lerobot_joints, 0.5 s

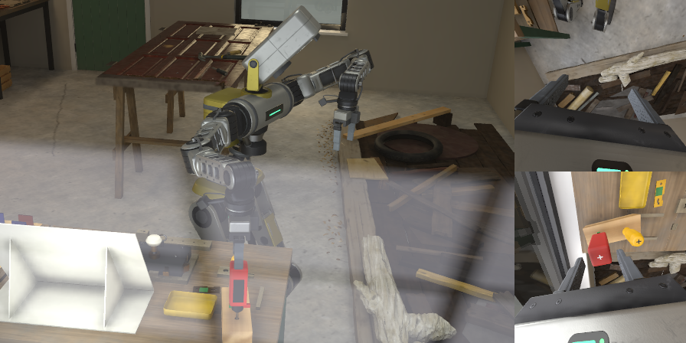R joints 98 72 -81 41 -101 103 114, 387 -665 247, 0 0 -100, -56 83 0, 58. L joints 121 51 -100 132 114 -87 79, 300 160 263, 0 0 -100, 0 100 0, 110. Torso joints 402. Base. Camera 1065 -1786 1027, -45 80 -39, 86 50 3
{"right_j1.pos": 98.2, "right_j2.pos": 72.0, "right_j3.pos": -80.7, "right_j4.pos": 40.9, "right_j5.pos": -101.3, "right_j6.pos": 103.1, "right_j7.pos": 113.6, "right_grip.pos": 53, "left_j1.pos": 120.6, "left_j2.pos": 50.6, "left_j3.pos": -100.4, "left_j4.pos": 131.9, "left_j5.pos": 113.5, "left_j6.pos": -87.4, "left_j7.pos": 79.1, "left_grip.pos": 100, "t1.pos": 401.9, "forward.pos": 0.0, "left.pos": 0.0, "turn_left.pos": 0.0}

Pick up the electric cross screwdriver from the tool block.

{"right_j1.pos": 92.9, "right_j2.pos": 73.2, "right_j3.pos": -80.8, "right_j4.pos": 42.6, "right_j5.pos": -98.3, "right_j6.pos": 98.9, "right_j7.pos": 114.6, "right_grip.pos": 53, "left_j1.pos": 120.6, "left_j2.pos": 50.6, "left_j3.pos": -100.4, "left_j4.pos": 131.9, "left_j5.pos": 113.5, "left_j6.pos": -87.4, "left_j7.pos": 79.1, "left_grip.pos": 100, "t1.pos": 401.9, "forward.pos": -0.2, "left.pos": 0.0, "turn_left.pos": 0.0}
